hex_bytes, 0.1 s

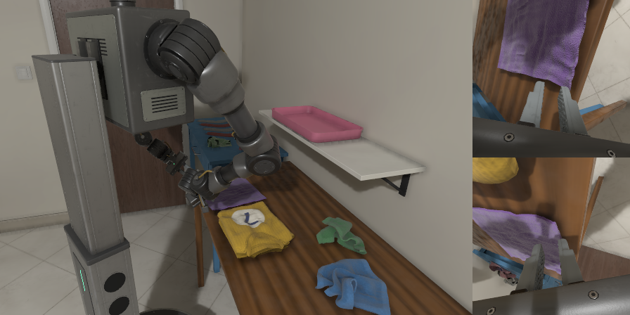R -107 640 1090, 22 75 63, -80 51 -33, 20. L -205 641 1331, 75 66 2, -64 73 -25, 20. Base. Camera 699, 0 38 93, 100 -1 0

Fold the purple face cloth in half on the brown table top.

7CC7BC7A87CC82F81CD217FC7B47B07AA8227ECD1A800800800
